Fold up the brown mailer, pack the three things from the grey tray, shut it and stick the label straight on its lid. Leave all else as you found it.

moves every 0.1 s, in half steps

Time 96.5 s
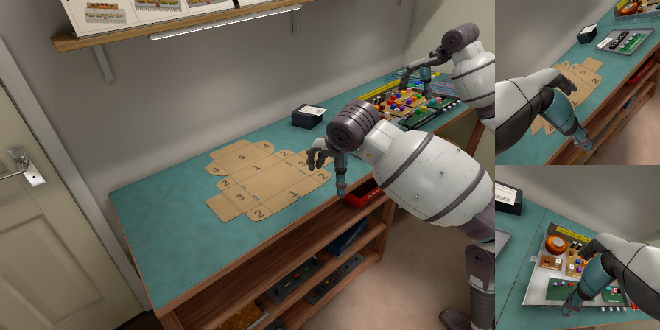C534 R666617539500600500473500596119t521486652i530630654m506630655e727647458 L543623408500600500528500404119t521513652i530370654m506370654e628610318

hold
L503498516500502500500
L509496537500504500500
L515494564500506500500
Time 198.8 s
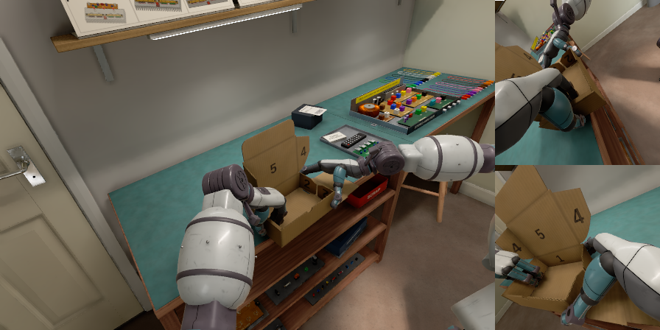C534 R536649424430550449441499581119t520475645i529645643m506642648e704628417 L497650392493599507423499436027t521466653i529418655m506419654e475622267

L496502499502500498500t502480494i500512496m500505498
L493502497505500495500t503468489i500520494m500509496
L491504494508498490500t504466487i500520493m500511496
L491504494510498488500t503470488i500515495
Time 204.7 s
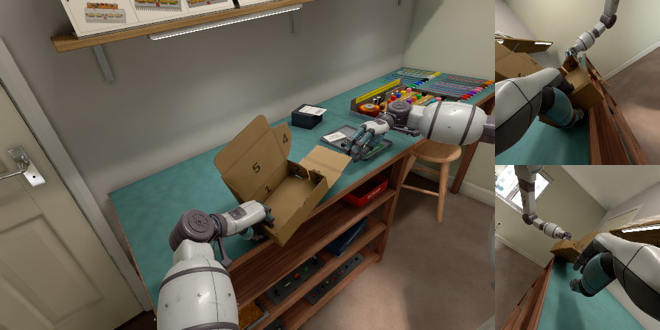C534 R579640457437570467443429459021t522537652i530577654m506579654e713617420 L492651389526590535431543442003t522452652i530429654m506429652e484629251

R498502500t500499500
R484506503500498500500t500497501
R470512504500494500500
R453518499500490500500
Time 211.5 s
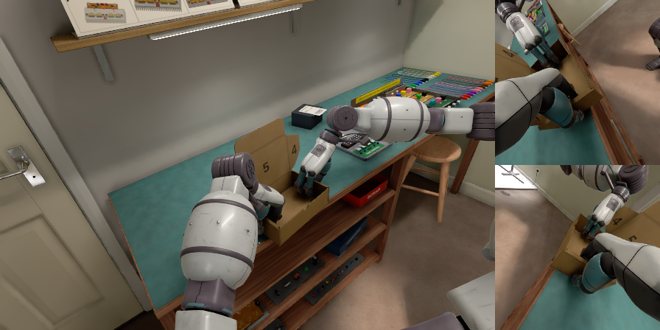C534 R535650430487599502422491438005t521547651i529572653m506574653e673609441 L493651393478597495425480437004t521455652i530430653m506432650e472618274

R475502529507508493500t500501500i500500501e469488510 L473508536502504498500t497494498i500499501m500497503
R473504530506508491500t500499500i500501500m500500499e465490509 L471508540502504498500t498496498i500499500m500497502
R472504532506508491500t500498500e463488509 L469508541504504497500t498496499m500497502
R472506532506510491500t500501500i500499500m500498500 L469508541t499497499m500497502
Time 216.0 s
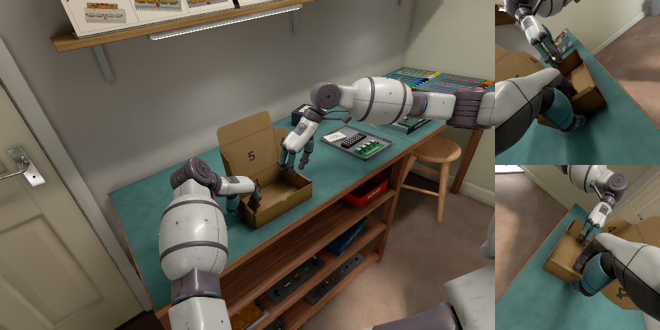C534 R525636443495599509415500447024t522537652i530581654m506582654e660600447 L479651411503599514420511441031t521465653i530414654m506413654e475623284

Lt503472491i499523494m500510497
L500500500t503470489i499521493m500510497
Lt503478491i500516494m500509497
Li500516495m500507499
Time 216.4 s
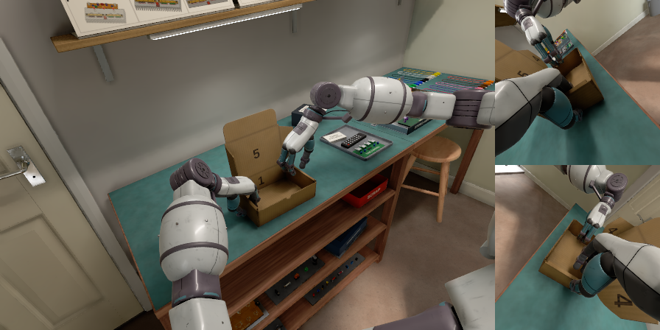C534 R526636443495599509415500447028t521534653i530582655m506582655e659600447 L480651411503599515420512441004t522450649i529427652m506423651e476623284

Lt503481493i500517494
L500500498t502480492i499518493m500506498
Lt503478491i499519493m500508498
Lt503477491i499520493
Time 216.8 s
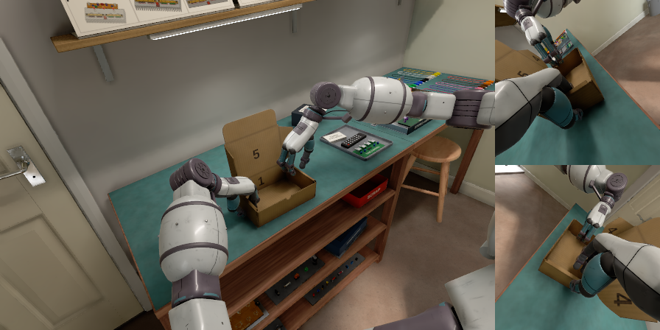C534 R525636443495599509415500447028t521534653i530582655m506582655e659600447 L480651410503599515420512441004t522450650i529428653m506425652e475623283

hold
Lt504475490i501520492m500509497
R502496500t500503500i500496500m500496500 Li501521491m500510496
R504490497t500505500i500495500m500495500e503488505
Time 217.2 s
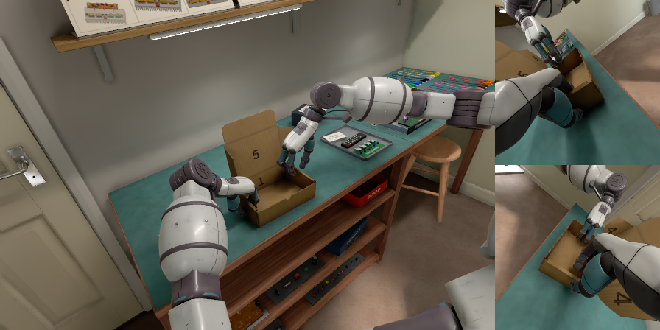C534 R526635443495599509415500447027t521534653i530582655m506582655e660600447 L479651410503599515420511441003t522451651i531428653m506426653e475623284

R504484497i500495500m500495500
R504482497t500504500i500495500m500495500
R506490499t500503500i500495500m500495500
R509502502t500503500i500495500m500495500
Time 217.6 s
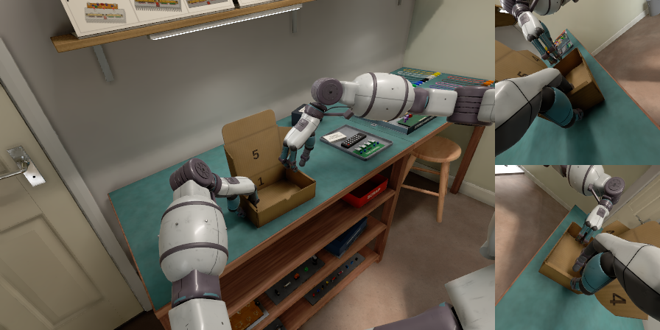C534 R526632442495599509415500447016t522539653i530576655m506576655e660598448 L480651410503599515420511441003t522451651i530429653m505426653e475623284

R509512502t500503500i500494500m500495500
R504516501t500503500i500494500m500495500
R502516500t500504500i500494500m500494500
R500518500i500494500m500494500
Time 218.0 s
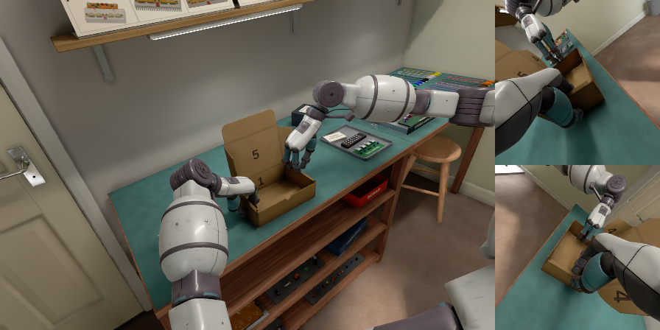C534 R528635443495599509415500447005t522543653i530568655m506569655e662599447 L480651410503599515420511441003t522451651i530429653m505426653e475623284

R500520500t499504500i500499499 Lt502475489m501510495
R502524502t499504500i500500499m500500499
R503528504t500504500
R505530505t501505499i500495499m500498500
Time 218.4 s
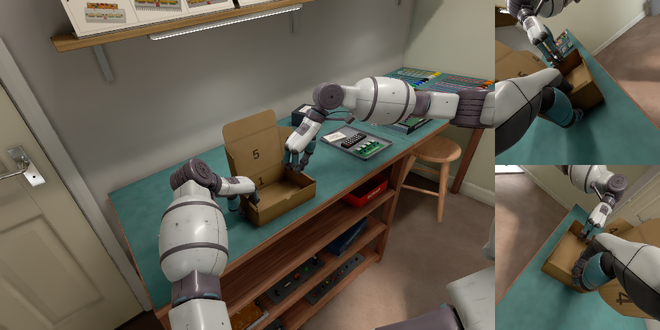C534 R527636442494599509415499447000t521546653i530567654m505566653e662600447 L480650410503599515420511441003t522451651i530428653m506426653e475623284

Rt501504498
R503528504
Rt501505498 Lt502476490i499521492m501511495
hold
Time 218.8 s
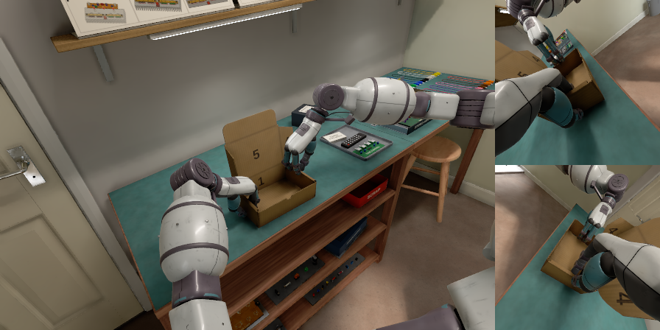C534 R527636442493599509415499447001t521544653i530566655m505565654e662600446 L480651410503599515420512441003t522451651i530428654m506426653e476623284

hold
R507502503504500501500
R505478497512500508500
R494458473520502516500i499494498m501497499 Li498521491m500512494
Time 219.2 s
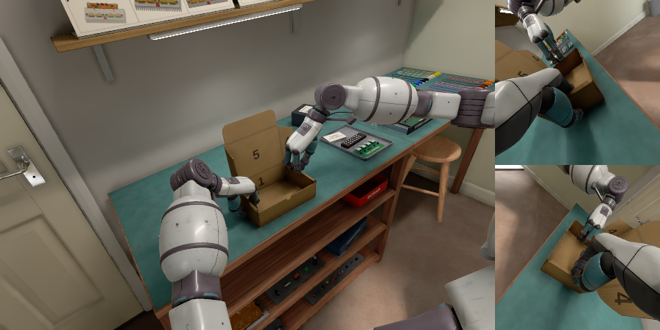C534 R527636442492599512415500447000t521547652i530567655m505565655e664600447 L480651410503599515420512441003t522451651i531429654m507426653e476623284

R481448445525502522500
R465460417527502523500t500503499
R452480406527502523500t501504499i500496499
R445498401527502521500t501505499i500495499m500499500e458532486
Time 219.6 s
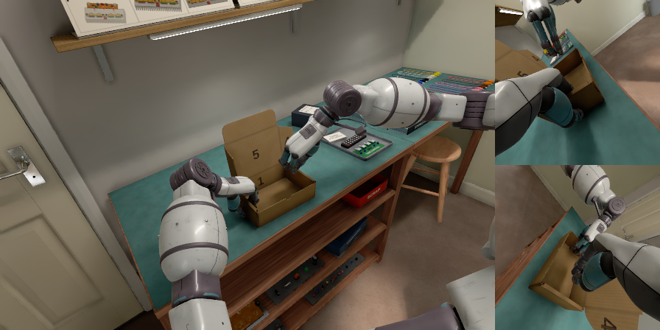C534 R520626428476592531415496448000t521549652i529564654m506563654e663602445 L480651410503599515420511441003t521452651i529429654m506426653e475623284

R443504401528502519500t501506498i500494498m500499499
R442510404530502516500t501507498i500493497m500498499
R438516404531502514500t500501500i500498499m500501500
R430518414529502513500t500500501
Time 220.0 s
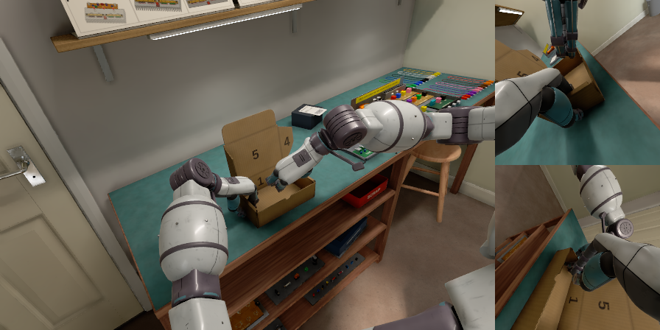C534 R507628409467580550414496448000t521549652i530563654m506562653e648611440 L480651410503599515420511441003t521452651i529429654m506426653e475623284

R427520429522502510500t500499500i500499500
R430520455513502505500t501501500
R441516479i500498499
R466510495t501507498i500494498m500498500 Li500520491m500512493
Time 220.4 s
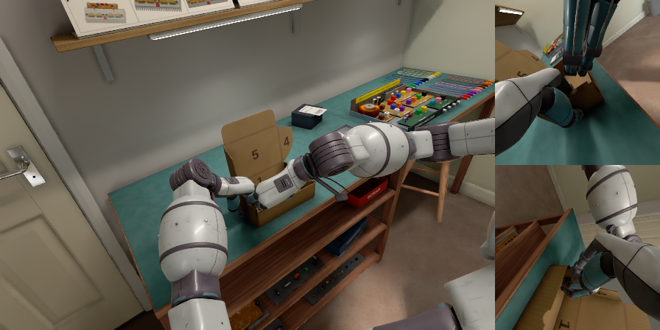C534 R493631398464572559414498449000t521548653i530564655m506563654e631618433 L479651410503599515420511441003t521452651i529429654m506426653e475623284

Rt502512496i499491497m500497499
R500500502t501504499i500496499m500499500
Rt501500500i500499499m500501500
Lt502478492i500517493m501511494
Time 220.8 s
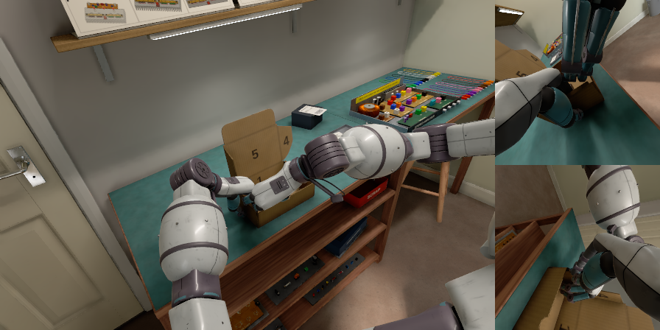C534 R491631398464572559414498449000t521549652i530563655m506562654e630618432 L480651410503599515420511441003t521452651i529429654m506427652e475623284

R494502501 Lt501484495i500513495m501509495
R490504502t500501500 Lt501487496i501511496m501508496
R488504500e492494502 Lt500489496i501509496m500507496
R488504500t501502500 Lt500491497i500509497m500505497
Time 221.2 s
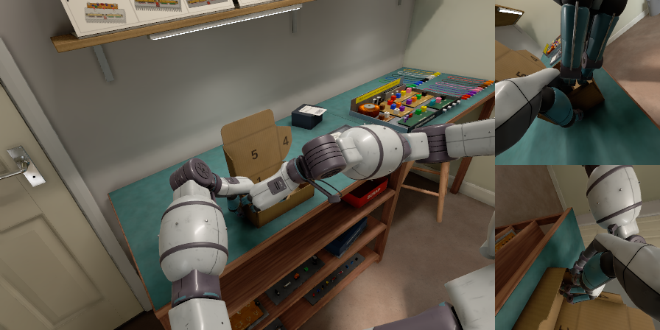C534 R490632398464572559414498449000t521549653i530564654m506563654e629618432 L479651410503599515420511441004t522452652i530429654m506427652e475623284

R492502502 Lt500492497i499508497m500505498
Lt500492498m500504498
Li500507497
hold
hold
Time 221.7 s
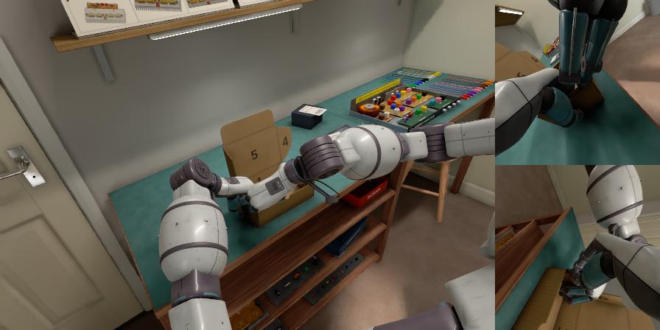C534 R489632398464572559414498449000t521549653i530564654m506563654e628618432 L479651410503599515420511441005t521453652i529429654m506427652e475623284

Li500508498
hold
R500498500
Lt500492498
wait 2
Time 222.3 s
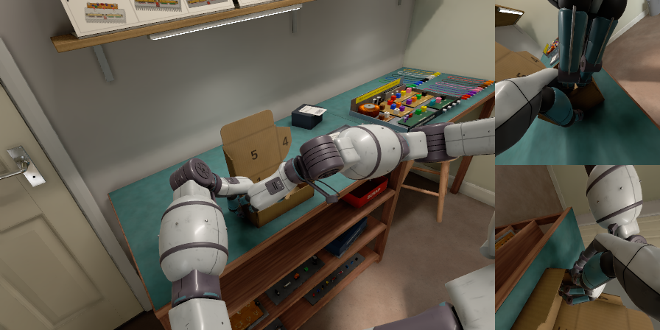C534 R489632398464572559414498449000t521549653i530564654m506563654e628617432 L479651410503599515420511441005t521453652i530429654m506426652e475623284

R502504500
R502506502
R500510502
R498512502
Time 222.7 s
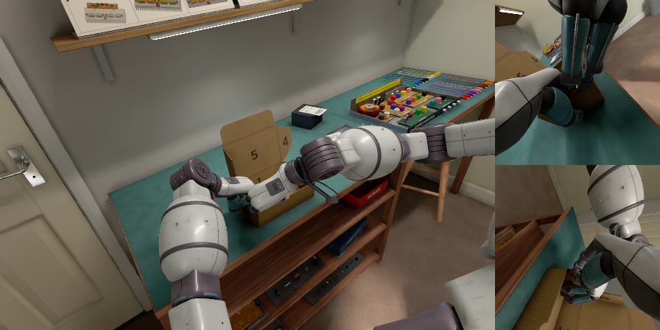C534 R489633399464572559414498449000t521549653i530564654m506563654e629618432 L480651410503599515420511441005t521453652i530429654m506426652e475623284

R500514500i499497499m500499500
R500516502
R500522502
R500526502i500498500
